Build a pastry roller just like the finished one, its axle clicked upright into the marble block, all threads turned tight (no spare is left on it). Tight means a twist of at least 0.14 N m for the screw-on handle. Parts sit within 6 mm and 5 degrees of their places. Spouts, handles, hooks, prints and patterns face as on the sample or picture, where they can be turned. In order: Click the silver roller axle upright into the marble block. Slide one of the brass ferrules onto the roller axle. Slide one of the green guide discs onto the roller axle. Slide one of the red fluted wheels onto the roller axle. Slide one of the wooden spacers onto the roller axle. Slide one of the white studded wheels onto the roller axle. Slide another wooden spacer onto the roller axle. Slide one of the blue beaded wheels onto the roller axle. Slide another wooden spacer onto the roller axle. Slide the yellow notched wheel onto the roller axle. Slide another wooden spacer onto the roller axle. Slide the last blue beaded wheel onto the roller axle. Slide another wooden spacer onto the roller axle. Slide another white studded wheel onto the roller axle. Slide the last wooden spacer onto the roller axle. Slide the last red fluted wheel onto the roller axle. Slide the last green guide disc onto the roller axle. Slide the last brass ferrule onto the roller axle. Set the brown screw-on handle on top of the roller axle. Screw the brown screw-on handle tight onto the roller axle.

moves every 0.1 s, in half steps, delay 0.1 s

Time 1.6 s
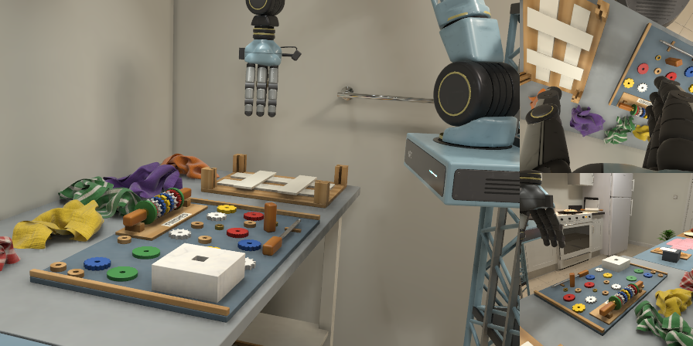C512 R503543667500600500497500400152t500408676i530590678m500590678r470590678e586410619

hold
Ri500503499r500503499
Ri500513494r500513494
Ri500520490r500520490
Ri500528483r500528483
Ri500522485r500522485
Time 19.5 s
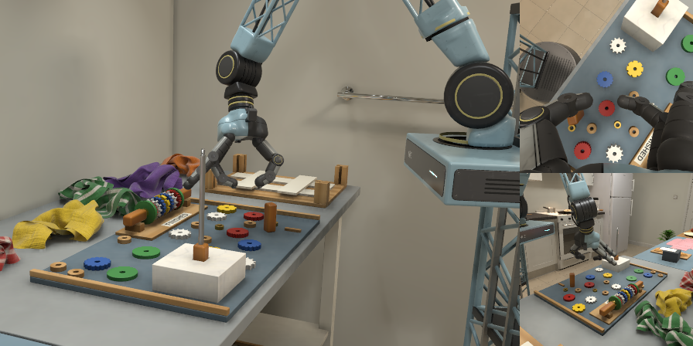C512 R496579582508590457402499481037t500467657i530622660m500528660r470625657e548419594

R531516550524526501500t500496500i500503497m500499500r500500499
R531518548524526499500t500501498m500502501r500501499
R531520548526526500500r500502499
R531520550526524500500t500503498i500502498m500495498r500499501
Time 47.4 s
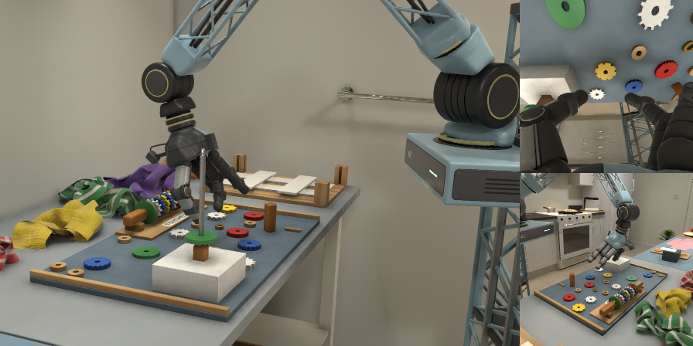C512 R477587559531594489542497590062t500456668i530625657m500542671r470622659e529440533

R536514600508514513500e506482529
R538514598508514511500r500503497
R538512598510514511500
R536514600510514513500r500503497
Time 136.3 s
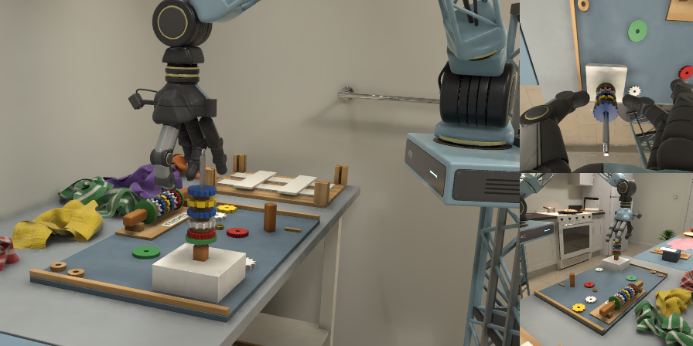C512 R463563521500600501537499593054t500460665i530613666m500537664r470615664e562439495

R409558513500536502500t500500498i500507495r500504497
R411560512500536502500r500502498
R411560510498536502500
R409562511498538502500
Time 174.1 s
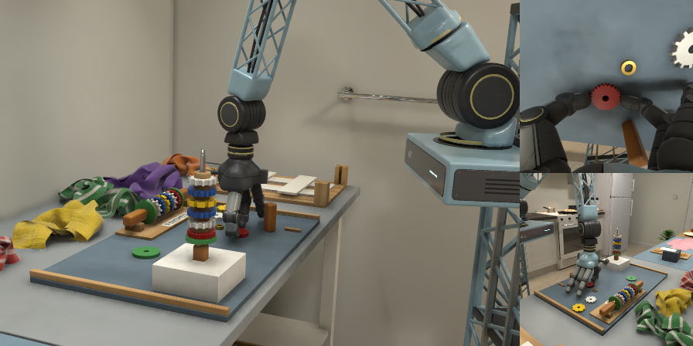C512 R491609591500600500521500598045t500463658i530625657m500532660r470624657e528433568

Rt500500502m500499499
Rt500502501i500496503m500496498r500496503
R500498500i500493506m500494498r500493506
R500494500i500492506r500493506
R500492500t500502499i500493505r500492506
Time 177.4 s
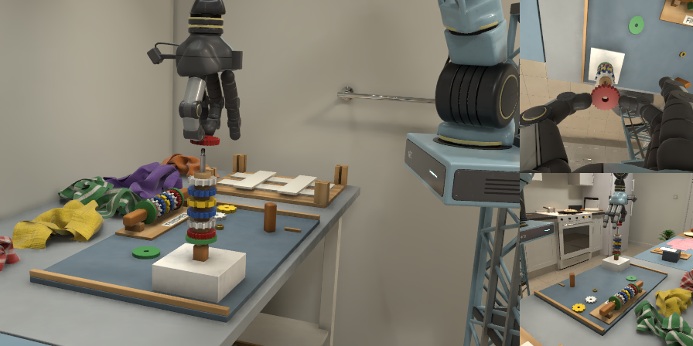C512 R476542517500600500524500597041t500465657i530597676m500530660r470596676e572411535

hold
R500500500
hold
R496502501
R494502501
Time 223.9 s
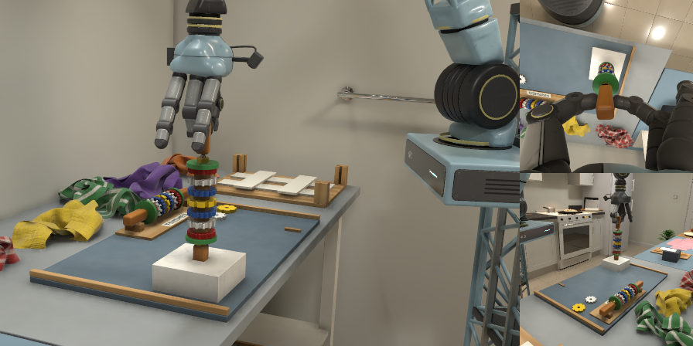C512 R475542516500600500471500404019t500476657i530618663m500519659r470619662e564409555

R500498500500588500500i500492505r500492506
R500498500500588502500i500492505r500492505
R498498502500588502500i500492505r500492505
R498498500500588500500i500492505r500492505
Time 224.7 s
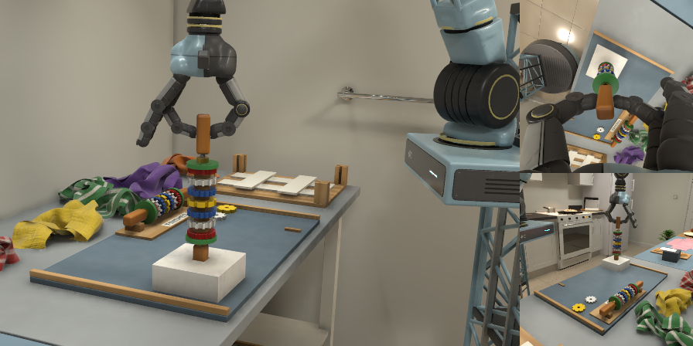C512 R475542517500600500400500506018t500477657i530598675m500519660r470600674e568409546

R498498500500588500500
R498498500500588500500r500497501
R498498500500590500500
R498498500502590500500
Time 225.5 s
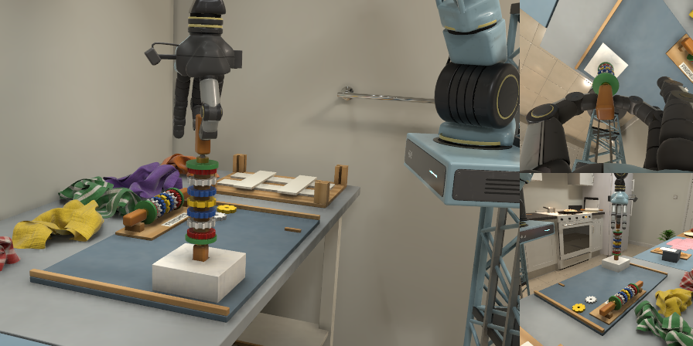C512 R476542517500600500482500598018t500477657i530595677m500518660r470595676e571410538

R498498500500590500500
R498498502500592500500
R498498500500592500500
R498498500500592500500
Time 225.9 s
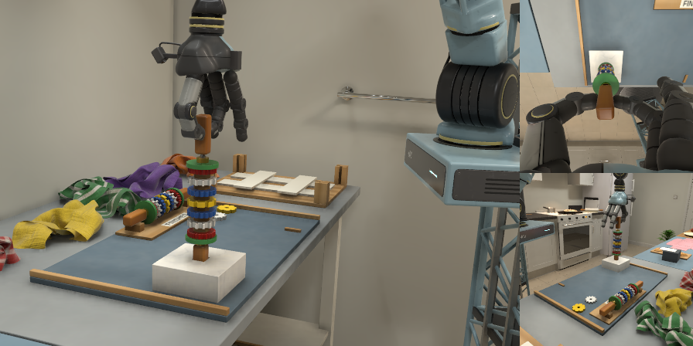C512 R476542517500600500547500588018t500477657i530595677m500519660r470595676e573411532

R498498502500590500500
R498498502500580500500
R498498502500562500500
R498498502500534500500
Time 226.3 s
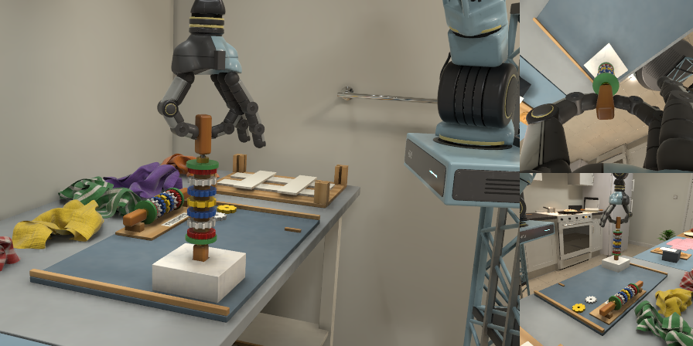C512 R476542517500600500591500541018t500477657i530595677m500519660r470595676e575413526

hold
hold
R498498502500500500500t500507497m500487493
R498498502500504500500t500503499m500494498
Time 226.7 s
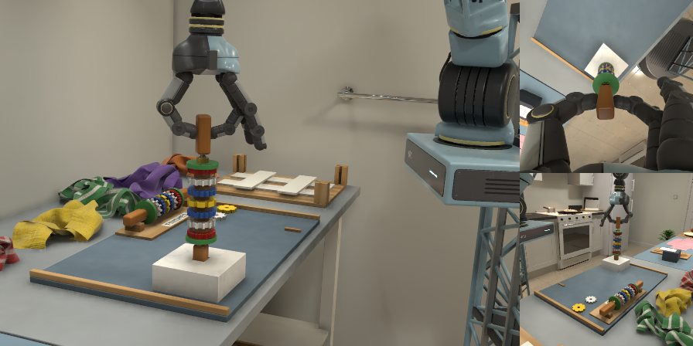C512 R476542517500600500596500526018t500477657i530595677m500519660r470595676e575413524

Rt500499500m500499500
R500500502m500501500
R500502502500494500500
R500502500500486500500t500499499m500500499
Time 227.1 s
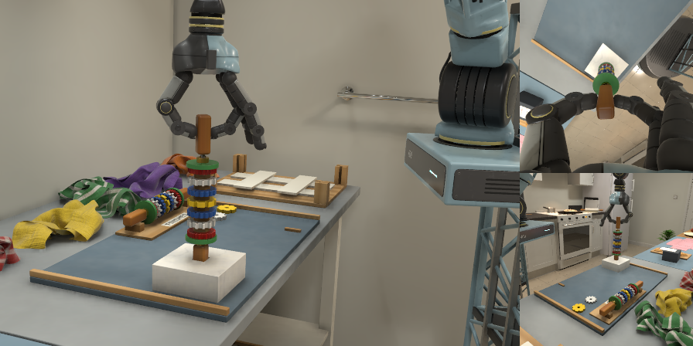C512 R476542517500600500597500524021t500476658i530595677m500520661r470595676e575413524

R500500500500464500500t500498500m500501500
R500500502500442500500t500494500i500506497m500507499r500505497
R498500502500426500500t500492500i500517491m500510499r500517491
R498500502500414500500t500494500i500523486m500508500r500520489
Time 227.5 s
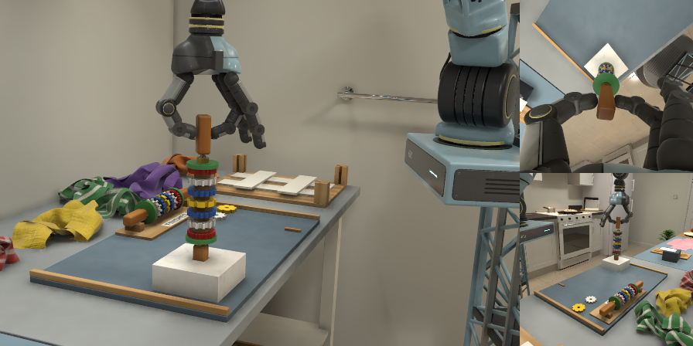C512 R476542517500600500588500548025t500474657i530595676m500522660r470596676e574413527

R500500500500408500500t500498500i500520486m500503500r500519488
R500500500500408500500i500513490r500512491
R498498500500408500500i500508493
R498498500500408500500i500505496r500505496
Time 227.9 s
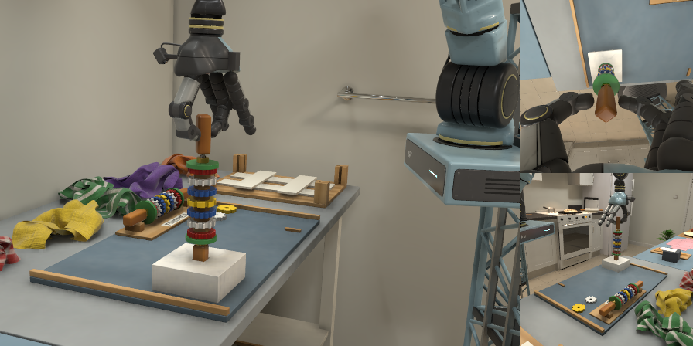C512 R476542517500600500540500592037t500469657i530619661m500529660r470617663e572411533

R500500502500410498500r500505496
R500500500500410498500r500505496
R500500500500412500500r500504497e494498517
R500500500500412500500
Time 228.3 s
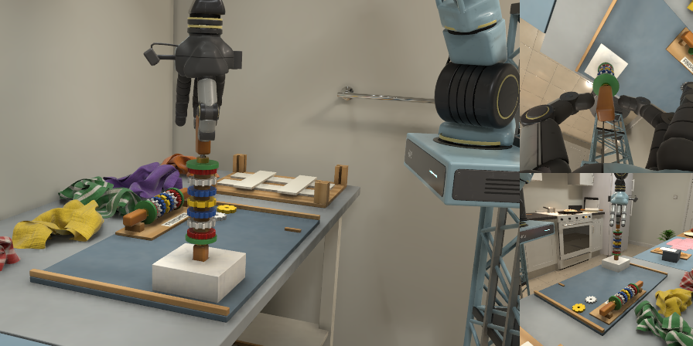C512 R476542517500600500472500596037t500469657i530624657m500529660r470622659e570410539

R500500500500412500500
R498498500500412500500
R500498500500412500500
R500500498500412498500
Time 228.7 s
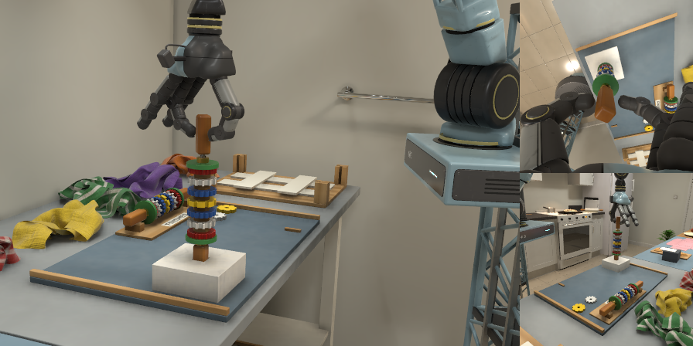C512 R475542517500600501419499559037t500469657i530624657m500529660r470624658e569410543

R500502500500414498500
R500502500498414498500
R502498500498412500500
R500498500500412500500
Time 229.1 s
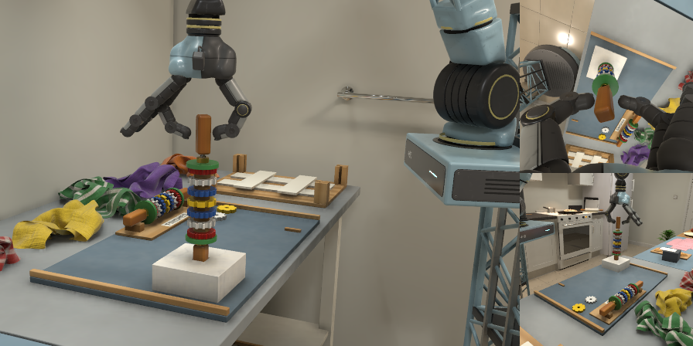C512 R475542516500600500400500497037t500469657i530624657m500529660r470624658e567409547

R500500500500412500500
R500500500500412500500
R502500500500412500500
R502500500500414500500
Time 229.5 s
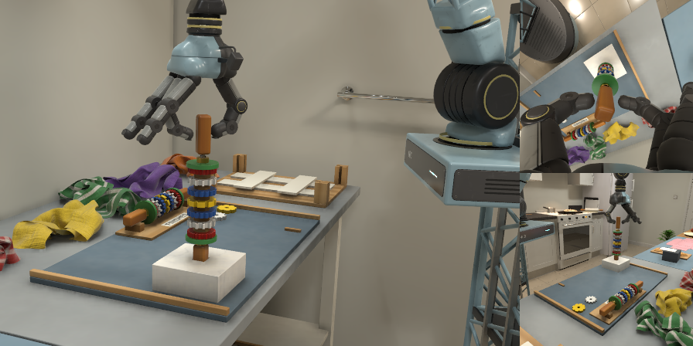C512 R475542516500600500424500436037t500469657i530624657m500529660r470624658e566409552

R500500500500414500500e493500511
R500500500500412500500
R502500500500412500500
R502500500500412498500
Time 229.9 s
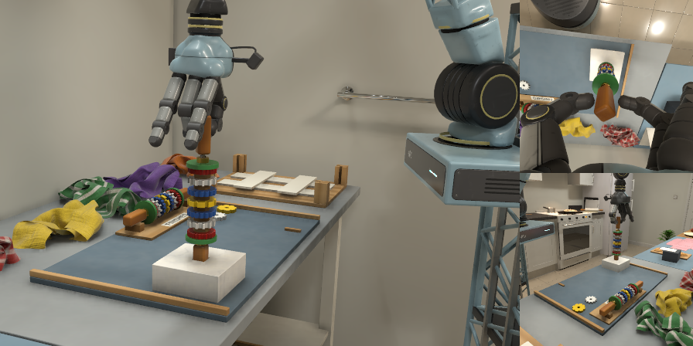C512 R476542516500600500479500402037t500469657i530624657m500529660r470624658e564409555

R500500500500412498500
R500500500500412500500
R500500502500412500500
R502500502500414500500
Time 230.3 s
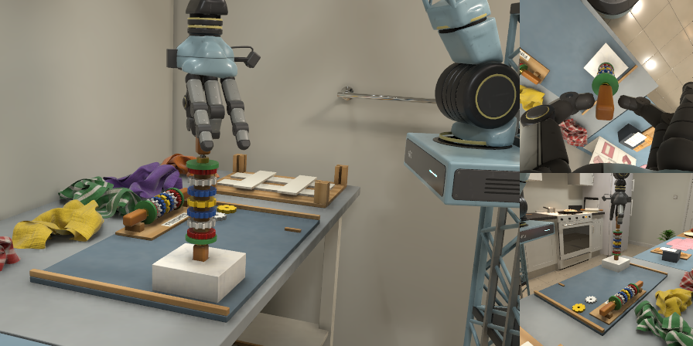C512 R476542516500600500544500410037t500469657i530624657m500529660r470624658e562409559

R500500502500414500500
R500500502500412500500
R500498502500412500500
R500500502500412500500
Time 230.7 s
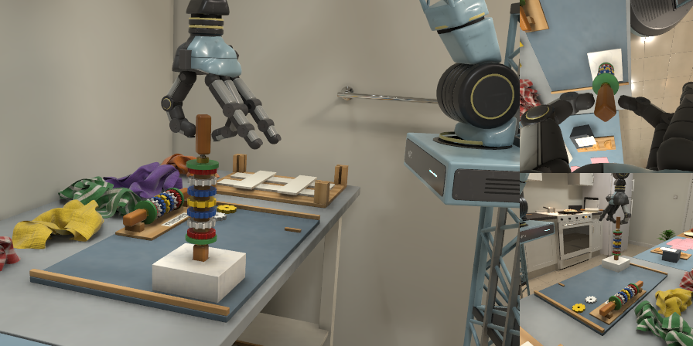C512 R476542516500600500590500456037t500469657i530624657m500529660r470624658e561410564

R500500500500416500500e494504515
R500500500500424500500
R500500500500442498500
R500500502500470500500
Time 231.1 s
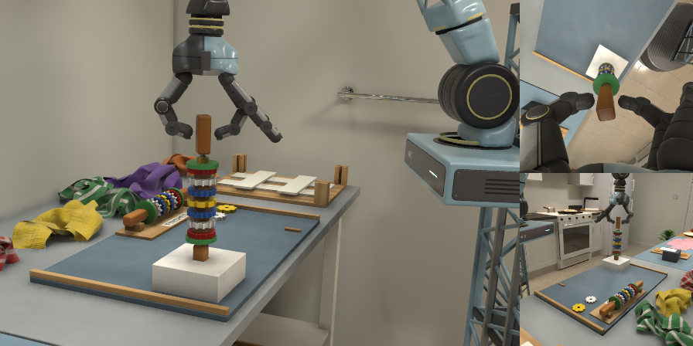C512 R476542516500600500599500517037t500469657i530624657m500529660r470624658e559410567

R500500502500492500500
hold
hold
R500500500500498500500t500503500m500498500
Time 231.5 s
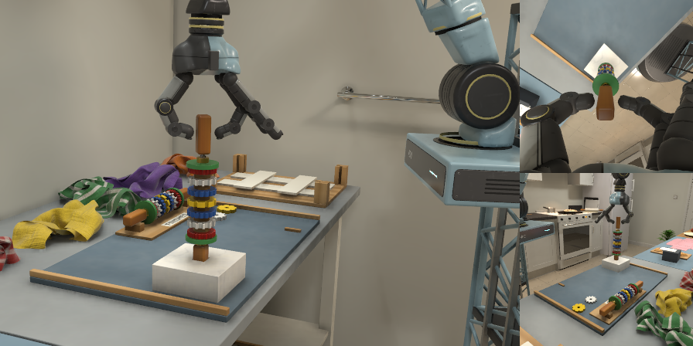C512 R476542517500600500595500530037t500469657i530624657m500529660r470624658e559411569

R500498498500494500500t500505500m500496500
R500498498500492500500m500496500
R500500498500494500500m500496501
R502500500t500503501m500496501
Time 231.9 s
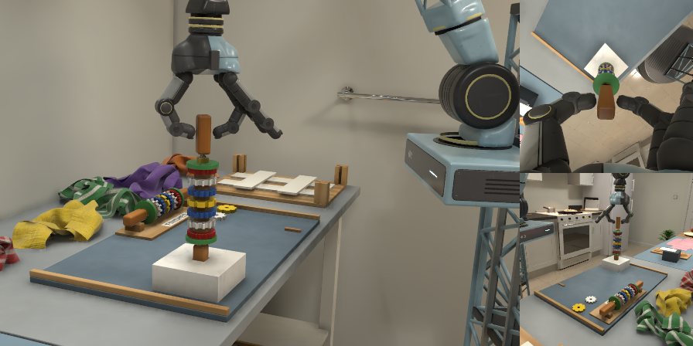C512 R476542516500600500594500533030t500472657i530624657m500526660r470624658e559411569

R502500500m500495500
R502498498t500503500m500495500
Rt500504500m500495500
R500500500500506500500t500499500m500495500
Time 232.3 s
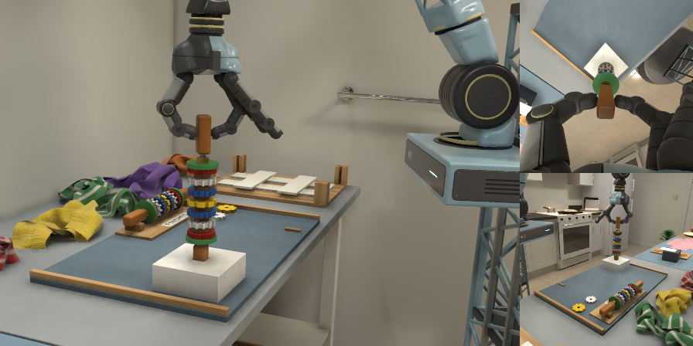C512 R476542516500600500594500535023t500475658i530624657m500521660r470624658e559411569

R500500500500516500500t500501499m500497498
R500500500500536500500t500504497i500494505m500492495r500497502
R500500498500556500500t500508495i500493506m500488492r500493505
R500500498500574500500t500508495i500492506m500487493r500491507
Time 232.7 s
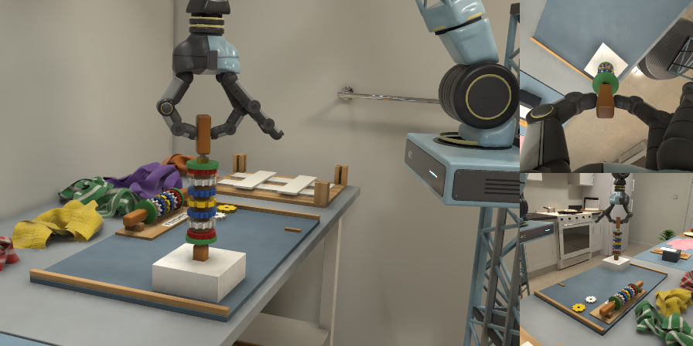C512 R476542516500600500598500521020t500475658i530623658m500519660r470623659e559410568

R500498498500584500500t500509496i500492506m500486494r500493505
R502498500500586502500i500492506m500487494r500497502
R502498500500588502500i500492505r500499500
R502498500500588500500i500492505r500501499
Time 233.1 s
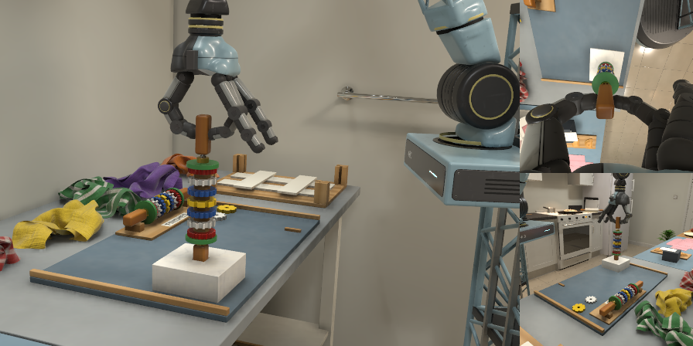C512 R476542516500600500593500463018t500476657i530613666m500518659r470607671e561410564

R502498498500588500500i500492505
R502498498500588500500i500492505
R504498497500588500500i500492505r500505497
R502498500500588500500
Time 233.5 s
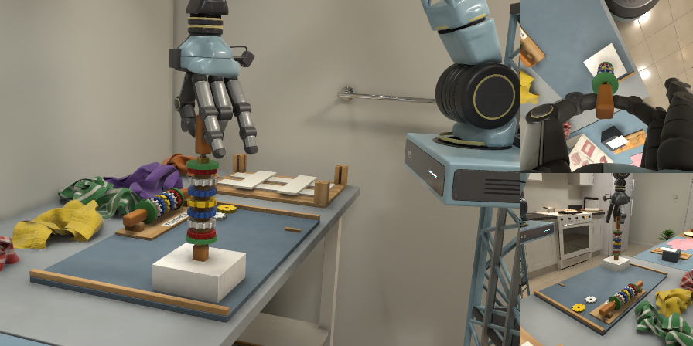C512 R476542516500600500550500413018t500476658i530604672m500518659r470603673e562409560

R502498498500588500500
R502498498500588500500e510498472
R504498497500588500500
R504498497502588500500
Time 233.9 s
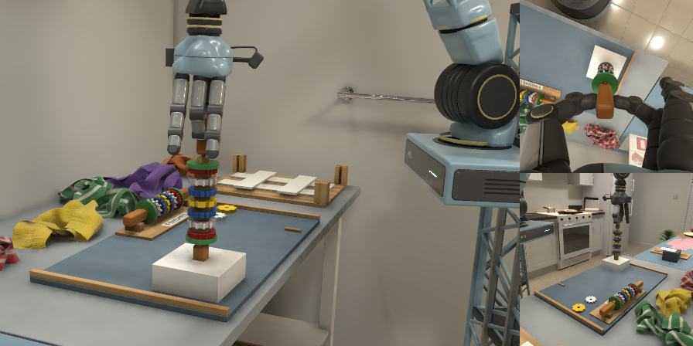C512 R475542516500600499486500401018t500476658i530598675m500518659r470608670e564409555

R502500498502588500500
R501500496500588500500
R503498495500588502500
R503500495502588502500
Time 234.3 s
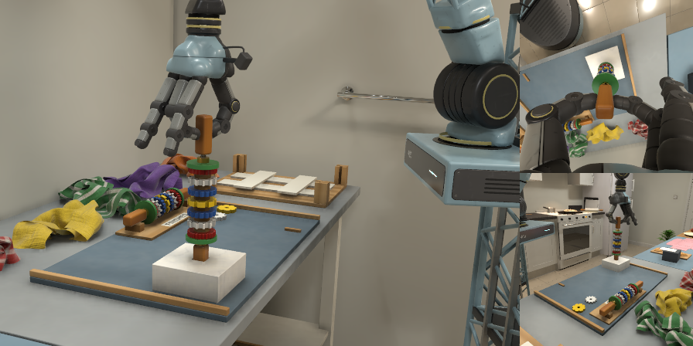C512 R475542516500600500428500430018t500476658i530598675m500518659r470608670e565409551

R503500495500588500500
R501500496500588500500
R503500495500588500500
R503500495500588500500
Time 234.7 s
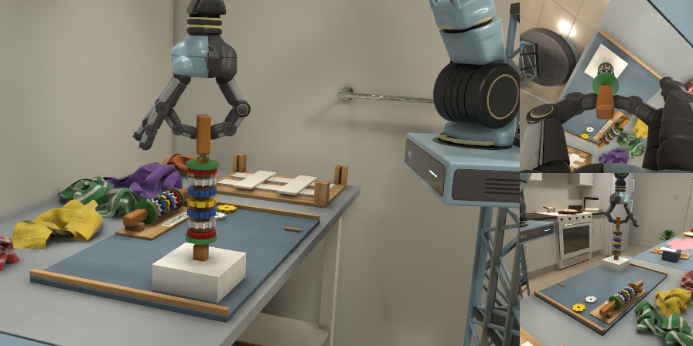C512 R475542517500600500401500490018t500476657i530598675m500518659r470608670e567409547

R504500497502588500500
R501500496502588500500
R501500496500588500500
R501500496500588500500
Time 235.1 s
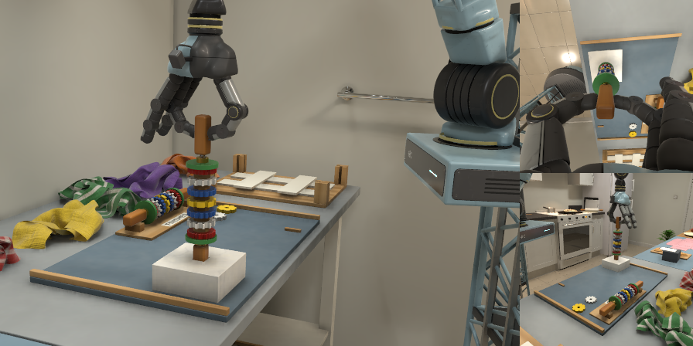C512 R476542517500600500415500553018t500477657i530598675m500518659r470608670e569409543

R502500498500588500500
R501498496500588500500
R500498498500588500500
R500500498502588500500e510506468
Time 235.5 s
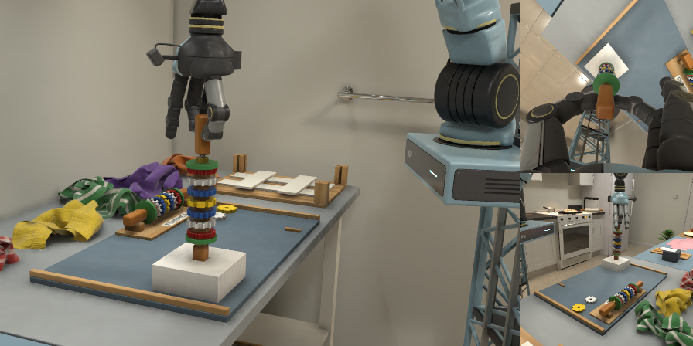C512 R476542517500600500466500594018t500477658i530598675m500519660r470608670e570410539

R499498496502588500500
R499498494500590500500
R498498498500592500500
R500498498500592500500
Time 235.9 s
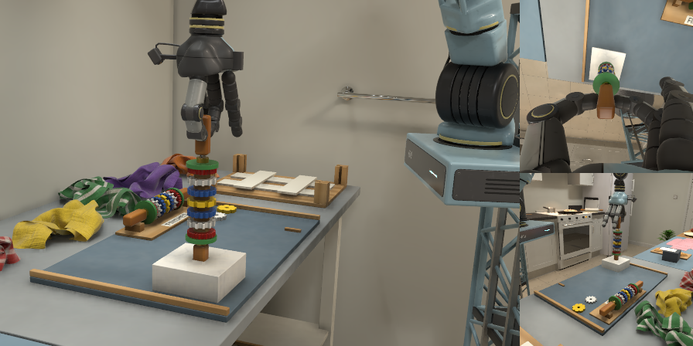C512 R476542516500600500532500595018t500477658i530598675m500519660r470608670e572411534

R499498496500592500500
R500498498500588500500
R500498498502578500500
R500498498502562500500
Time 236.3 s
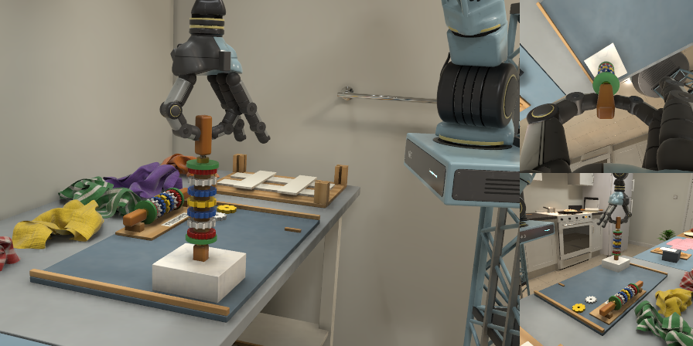C512 R476542516500600499584500554018t500477658i530598675m500519660r470608670e574412528

R500498500500534502500
hold
R500498500500500500500
hold
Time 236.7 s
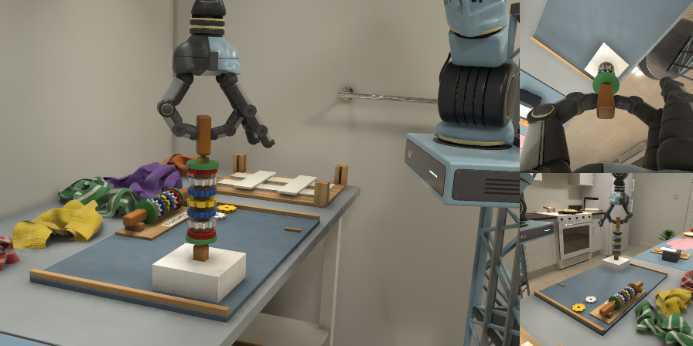C512 R476542516500600500596500527018t500477658i530598675m500519660r470608670e575413525

hold
R500498500500502500500t500505498m500490496e504504487
R500498500500506500500t500501499m500497499e505506479
Rt500499500m500501500e505506481
